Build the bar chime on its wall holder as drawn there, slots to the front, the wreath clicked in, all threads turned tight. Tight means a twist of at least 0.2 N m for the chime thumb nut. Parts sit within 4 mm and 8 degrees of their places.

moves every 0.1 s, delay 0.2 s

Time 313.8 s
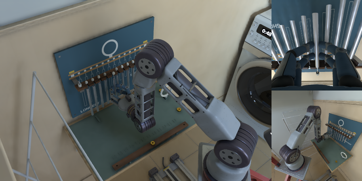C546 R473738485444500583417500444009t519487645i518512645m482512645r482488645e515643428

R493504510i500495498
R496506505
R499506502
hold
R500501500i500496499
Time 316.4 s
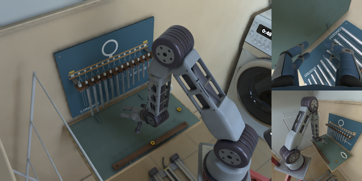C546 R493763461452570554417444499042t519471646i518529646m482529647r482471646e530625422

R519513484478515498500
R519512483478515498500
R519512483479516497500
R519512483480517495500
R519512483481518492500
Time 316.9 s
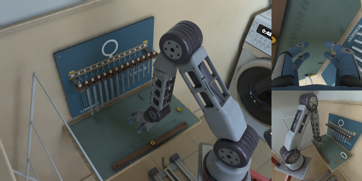C546 R503770452467588533422454543042t519471646i518529646m482529647r482471646e536621422

R520512482481518491500
R520514481482518491500
R522515481484516489500
R521516481486514488500
R517515485490510490500
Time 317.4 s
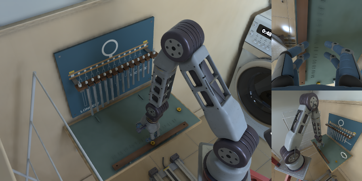C546 R515778441489599509437486576042t519471646i518529646m482529647r482471646e535622424

R512513491494505493500
R507507496
hold
hold
hold
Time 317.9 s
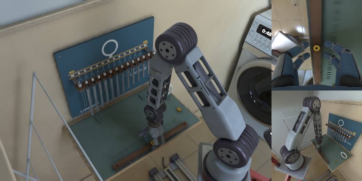C546 R520783436500600500444500583042t519471646i518529646m482529647r482471646e532626427

hold
hold
hold
hold
R500507500
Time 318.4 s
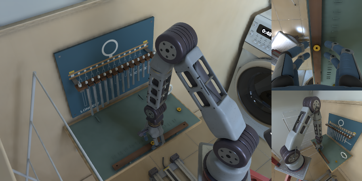C546 R520783436500600500444500583042t519471646i518529646m482529647r482471646e532626427

R501513500
R501515500
R500512501
R500508501
R500503500
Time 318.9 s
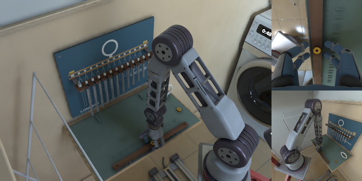C546 R521788436500600500443500582042t519471646i518529646m482529647r482471646e529631430

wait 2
Rt500501500i500499500m500498500r500501500
R500501500t500505500i500496500m500495500r500504500
Rt500508500i500492500m500492500r500508500
Rt500510500i500490500m500490500r500510500
Rt500505500i500495500m500495500r500504500
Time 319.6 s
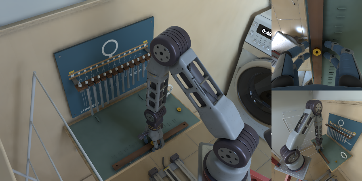C546 R521789436500600500443500583037t519474646i518527646m482526647r482473646e528632430

Rt500499500i500499500m500499500r500504500
Rt500510496i500486495m500485494r500514495
R500499501t500521491i500472488m500470487r500528488
R499493502t500529486i500462479m500460478r500538479
R497484504i500463480
R493471509m500462479
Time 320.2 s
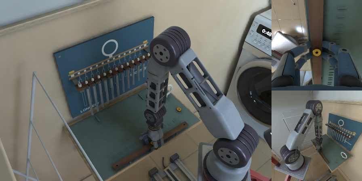C546 R521789437500600500443500583024t519480646i518520646m482520646r482480646e529631430

R489460515
R487454519
R485452522
R484452523
R483452523
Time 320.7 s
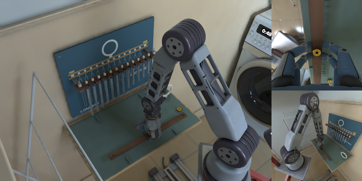C546 R516770444500600500444500583023t519481646i518520645m482520646r482480646e542617421

R483453524
R483454525
R482454525
R482455526
R482455527
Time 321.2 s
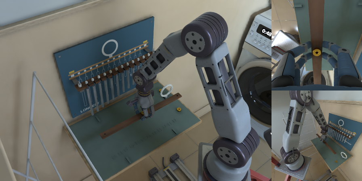C546 R507745456500600500443500582023t519481646i518520645m482520646r482480646e552610415

R482456528
R481456527
R480458528
R479460530
R478462533
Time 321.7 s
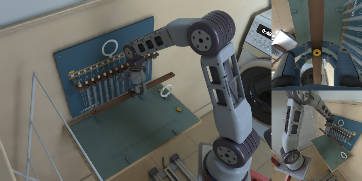C546 R495719472500600500443500582023t519481646i518520645m482520646r482480646e554609415

R476467536
R474472537
R476480534
R480487528
R486497521
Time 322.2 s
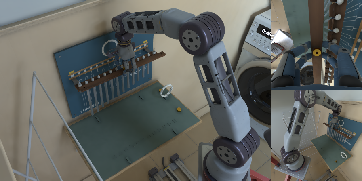C546 R484704489500600500443500582023t519481646i518520645m482520646r482480646e546617425

R491503513
R495503507
hold
R500500500
hold
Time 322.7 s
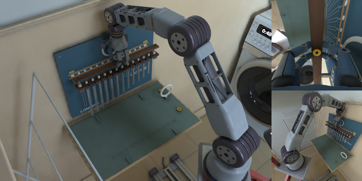C546 R478703497500600500443500582023t519481646i518520645m482520646r482480646e542622430

hold
hold
R501502500501499501500
R501505499502499501500
R501506499
R500506500
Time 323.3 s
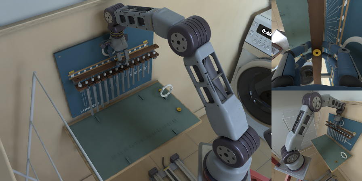C546 R479704497499600501443499582023t519481646i518520645m482520646r482480646e543621429

R500508500
R500510500
R500509500
R500505500
R500502500
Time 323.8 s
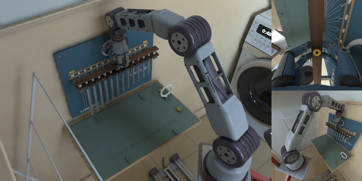C546 R479708497499600501443498582023t519481646i518520645m482520646r482481646e542622430

R499501501
R500501500
R500502500
hold
R500502500
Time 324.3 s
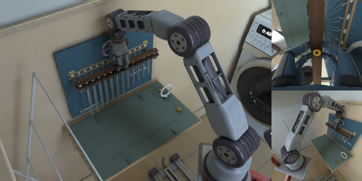C546 R479709497499600501443498582023t519481646i518520645m482520646r482481646e542622430

hold
hold
hold
R500500500
hold
R500500499
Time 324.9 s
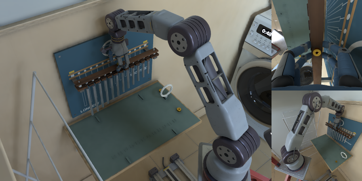C546 R478709497499600501443498582023t519481646i518520645m482520646r482481646e542622430

R501500499
R500500500
R499500501
hold
R500501500
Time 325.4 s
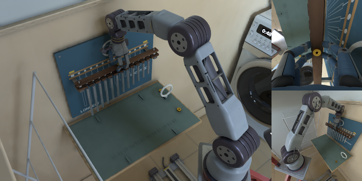C546 R479709497499600501443498582023t519481646i518520645m482520646r482481646e542622430

hold
hold
hold
R500501500t500514495i500480493m500479492r500520492
Rt500501500i500499500m500499500r500501500
